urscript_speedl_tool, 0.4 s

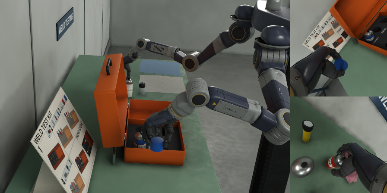R -85 756 1981, 0 100 0, -99 0 17, 60, tips 15 9 124, 24 84 125, 6 84 125, -10 40 66, -21 39 60. L 83 625 1064, 0 100 0, 94 0 -34, 37, tips 15 -20 124, 24 -72 125, 6 -72 125, -10 -43 56, -22 -42 51. Base. Camera 837, 3 40 92, 100 -7 0

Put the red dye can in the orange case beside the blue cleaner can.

speedl(in_tool([0.000, 0.000, 0.000, 0.00, 0.00, 0.00]), a=5) # right
rq_move(133) # right
set_thumb([0.000, 0.020, 0.000]) # right
set_index([0.000, -0.022, 0.000]) # right
set_middle([0.000, -0.020, 0.001]) # right
set_ring([0.000, 0.000, 0.000]) # right
set_little([0.000, 0.000, 0.000]) # right
speedl(in_tool([0.000, 0.000, 0.000, 0.00, 0.00, 0.00]), a=5) # left
rq_move(197) # left
set_thumb([0.000, 0.000, 0.000]) # left
set_index([0.000, 0.000, 0.000]) # left
set_middle([0.000, 0.000, 0.000]) # left
set_ring([0.000, 0.000, 0.000]) # left
set_little([0.000, 0.000, 0.000]) # left
set_base([0.000, 0.000, 0.000])
